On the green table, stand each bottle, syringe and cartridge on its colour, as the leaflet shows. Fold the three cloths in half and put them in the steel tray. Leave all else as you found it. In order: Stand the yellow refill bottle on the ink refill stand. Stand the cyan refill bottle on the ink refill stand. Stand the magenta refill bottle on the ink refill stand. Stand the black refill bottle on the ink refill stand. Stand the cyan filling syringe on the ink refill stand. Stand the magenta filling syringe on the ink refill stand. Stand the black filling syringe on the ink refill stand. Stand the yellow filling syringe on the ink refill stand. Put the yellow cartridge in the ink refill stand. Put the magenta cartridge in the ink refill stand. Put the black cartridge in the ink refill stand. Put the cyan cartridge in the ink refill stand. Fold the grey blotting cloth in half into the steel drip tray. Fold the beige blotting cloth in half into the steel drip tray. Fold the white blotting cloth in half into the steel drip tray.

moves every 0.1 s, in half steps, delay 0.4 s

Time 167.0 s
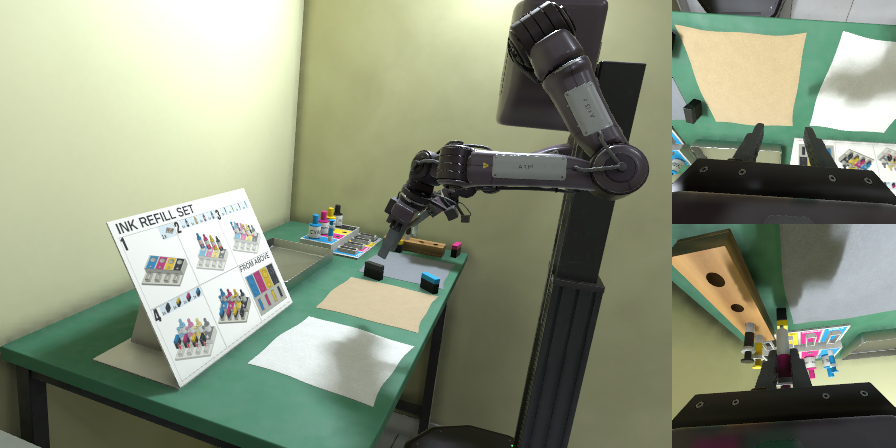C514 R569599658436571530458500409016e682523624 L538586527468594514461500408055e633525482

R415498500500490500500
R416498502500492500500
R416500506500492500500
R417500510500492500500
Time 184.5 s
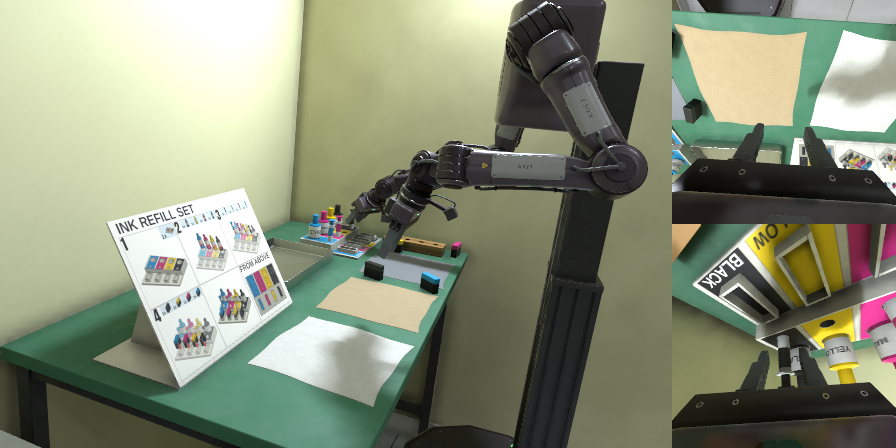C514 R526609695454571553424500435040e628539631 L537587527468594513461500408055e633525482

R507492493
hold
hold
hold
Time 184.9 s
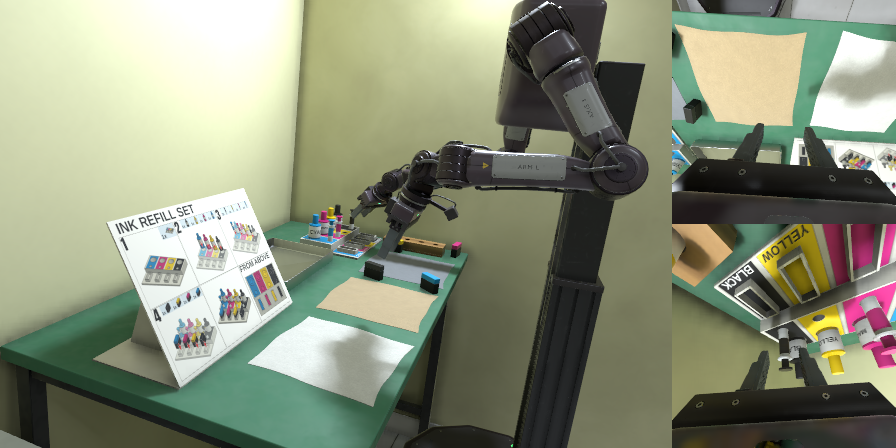C514 R530603691454571553424500435040e634540628 L537587527468594513461500408055e633525482

R509498489
R517496474500498502500
R529492454500494502500
R539492439500490500500
R546492432500488500500e564492482
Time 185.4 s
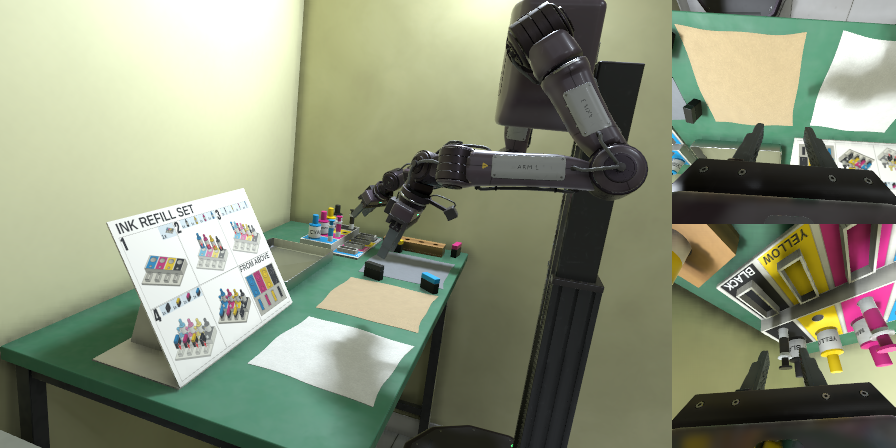C514 R530603690454571553424500435040e635540627 L537587527468594513461500408055e633525482

R552492433500490500500
R561492442500492502500
R569494451500492502500
R578496460500492500500
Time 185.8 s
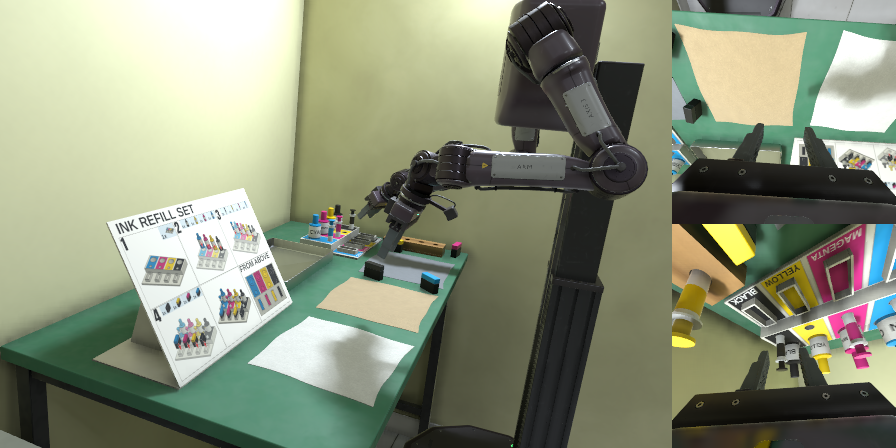C514 R537602679451571551428500431040e647539623 L537587527468594513461500408055e633525482

R581496468500492500500
R572498483500494500500
R560500499500496500500
R543502525
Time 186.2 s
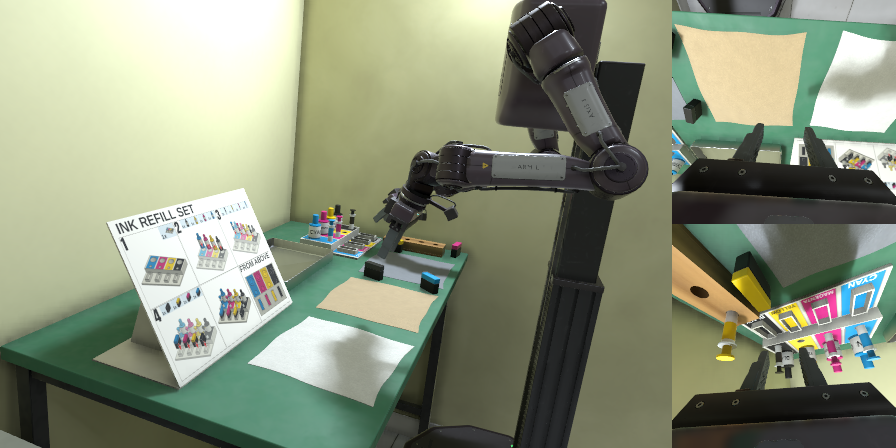C514 R551600667447571547433499426040e664534618 L537587527468594513461500408055e633525482

R530506545500498500500
R516512550
R504516550
R493522539
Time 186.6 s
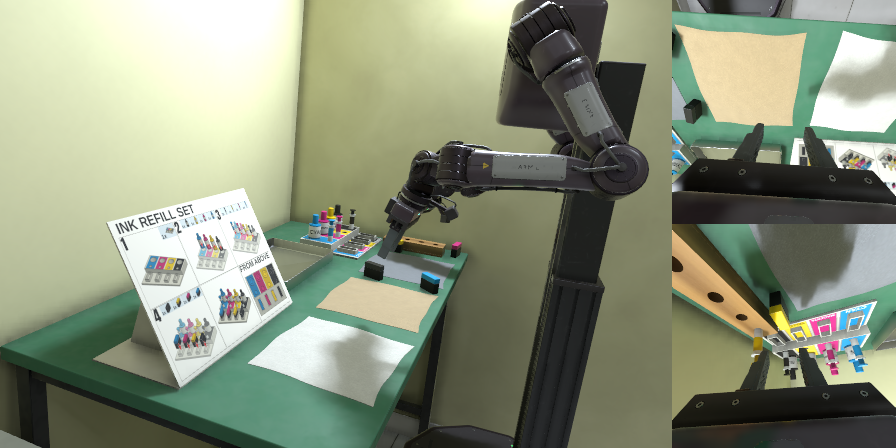C514 R566600664445571545436499423040e676528619 L538587527468594514461500408055e633525482

R485526526
R478528521
R476530519
R478528517
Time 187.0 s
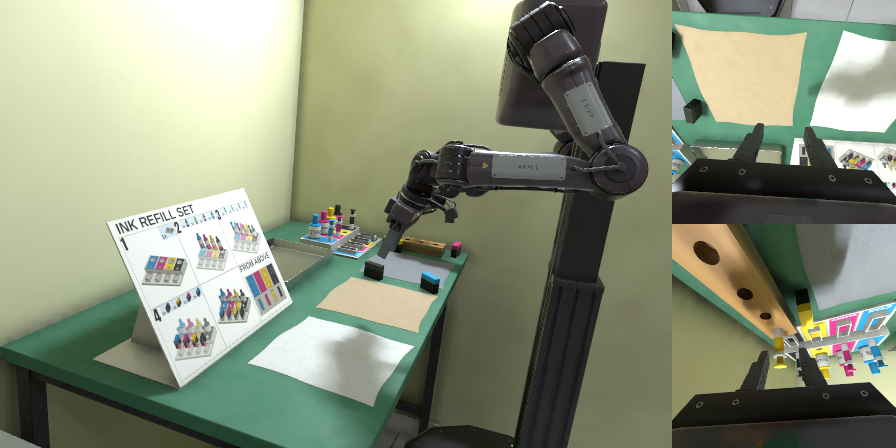C514 R568603675445571545437500423040e675529624 L537587527468594513461500408055e633525482

R482526516
R487520512
R493512507
hold
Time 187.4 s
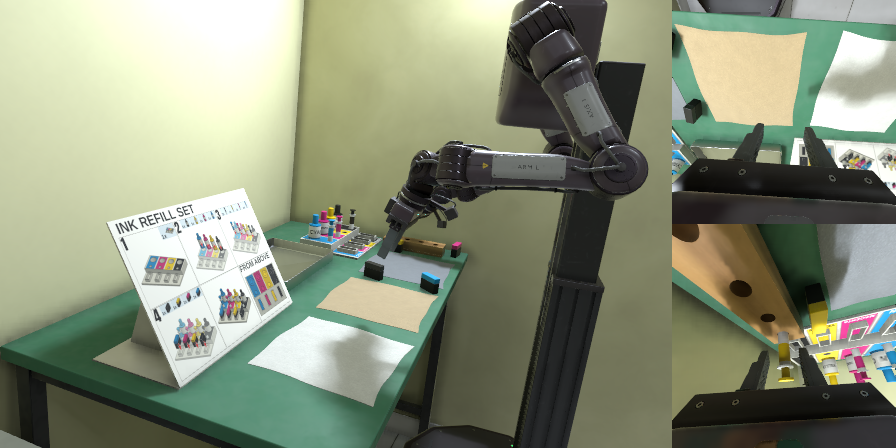C514 R563610680445571545437500423040e668532626 L537587527468594513461500408055e633525482

hold
R502498500
hold
R500498500500500500495
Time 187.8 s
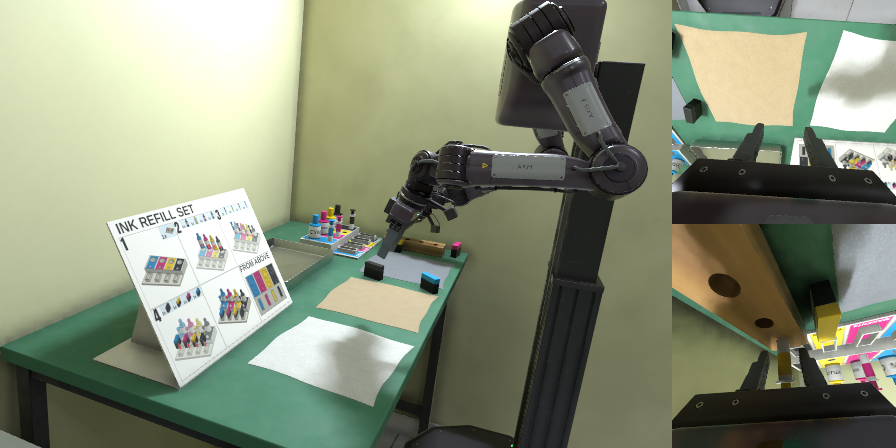C514 R560614683445571545436500423040e665534628 L537587527468594513461500408055e633525482

hold
hold
R502500500500500500495
hold
R502498500500500500495
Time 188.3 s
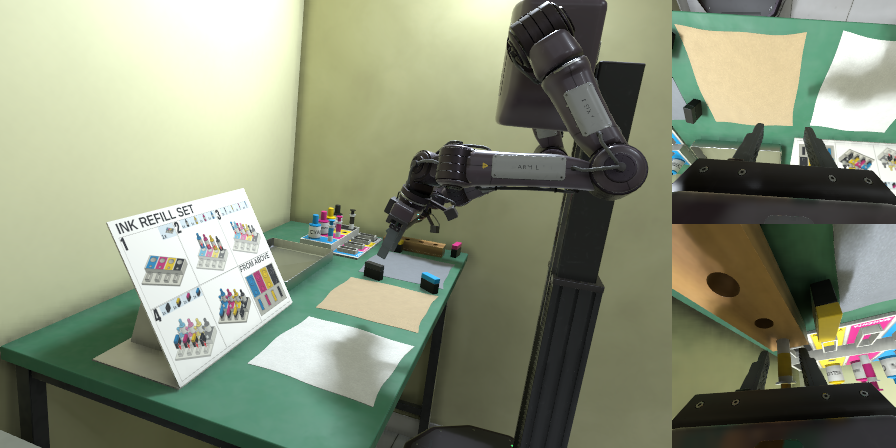C514 R560614683445571545437500423037e664534628 L537587527468594513461500408055e633525482

hold
R502498500500500500495
hold
R502500498500500500495
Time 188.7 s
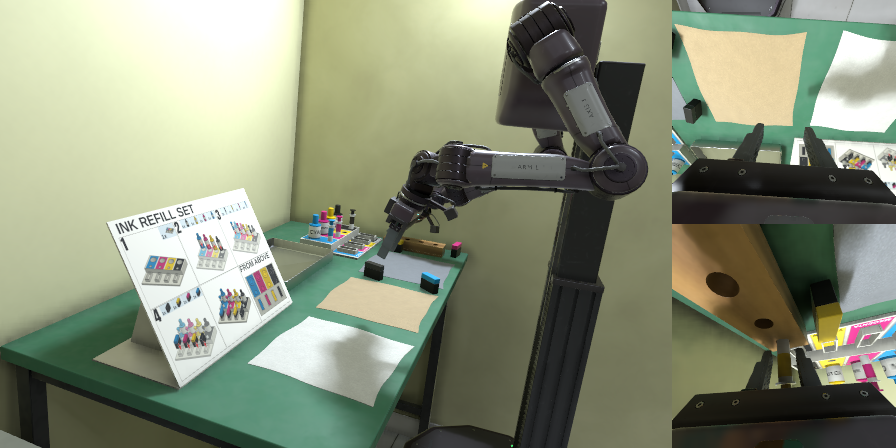C514 R560614683445571545437500423027e664534628 L537587527468594513461500408055e633525482

hold
R502500498500500502495
hold
R502498500500500500495
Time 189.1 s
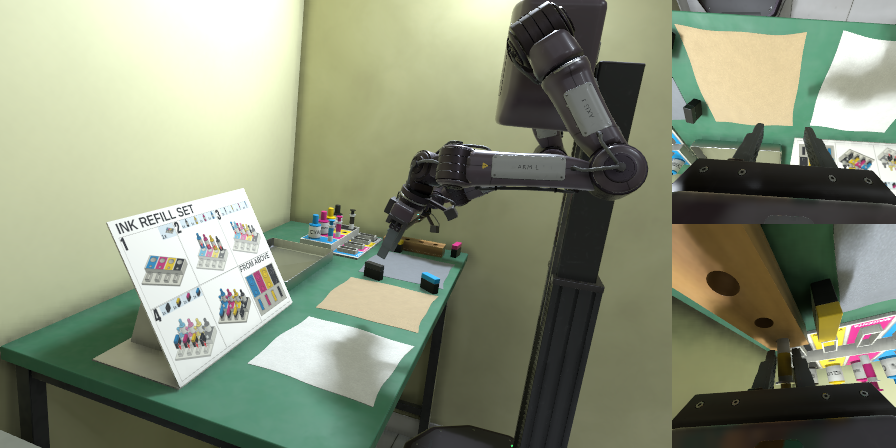C514 R560614683445571545437500423017e664534628 L537587527468594513461500408055e633525482

hold
hold
R502494500
R502486500
R502474500
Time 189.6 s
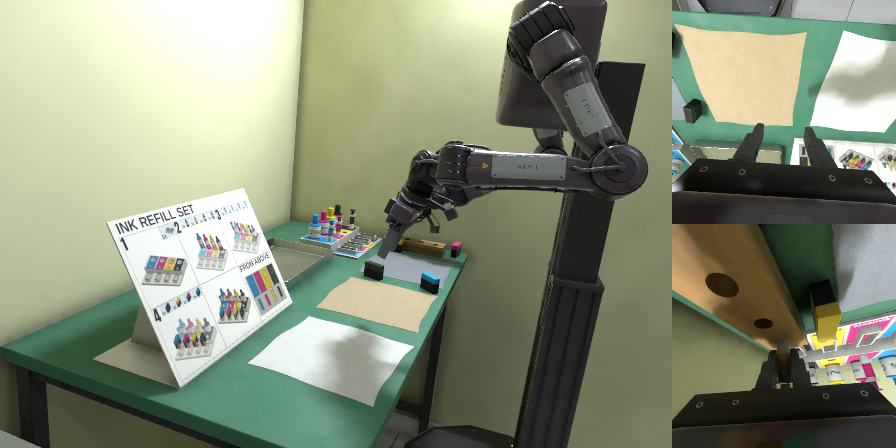C514 R560614682445571545437500423016e664534628 L537587527468594513461500408055e633525482

R502464500
R498460498
R487460496500496500500
R469464494500490500500e496500521
R450472490500484500500
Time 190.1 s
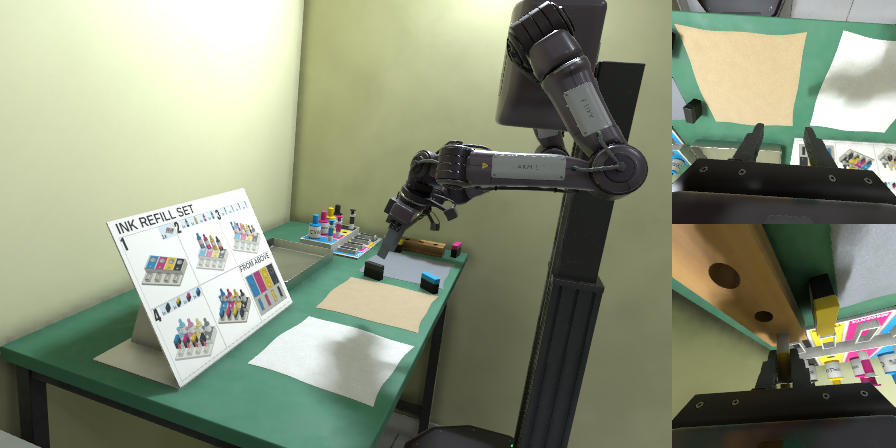C514 R560610683445571545437500423016e667533627 L537587527468594513461500408055e633525482

R430482488500478500500
R420488490500476500500
R416492492500476500500
R415498494500478500500
